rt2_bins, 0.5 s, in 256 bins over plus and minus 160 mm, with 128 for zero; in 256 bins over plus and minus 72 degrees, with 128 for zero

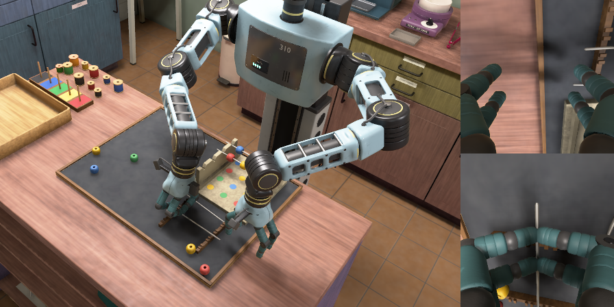R 589 42 16, 20 0 -98, -98 0 -20, 0, tips 19 -5 108, 19 5 108, -19 6 108, -19 -5 108. L 552 249 53, 4 0 -100, -6 -100 0, 80, tips 19 48 131, 19 -48 131, -19 -48 131, -19 48 131. Base. Camera 1174 576 949, -62 -41 -67, -61 79 8

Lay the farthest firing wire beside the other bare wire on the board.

0 128 128 127 128 128 128 255 128 128 128 128 128 128 128 128 128 128 128 128 128 128 128 128 128 128 72 128 128 128 128 128 128 128 128 128 128 128 128 128 128 128
